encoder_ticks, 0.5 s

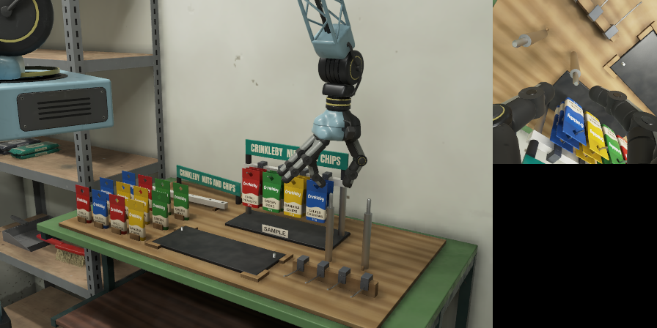R joints 19 56 16 94 -22 35 -139, 757 -89 234, -2 1 -100, -85 53 3, 42, tips 0 -38 176, 30 125 157, 0 28 178, -30 125 157. Torso joints 869. Camera -186 -925 614, 60 75 -26, 78 -62 0
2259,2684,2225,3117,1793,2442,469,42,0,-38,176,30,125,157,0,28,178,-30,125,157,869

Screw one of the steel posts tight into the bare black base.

2254,2703,2220,3112,1788,2428,474,25,0,-27,174,30,123,158,0,18,175,-30,123,158,869
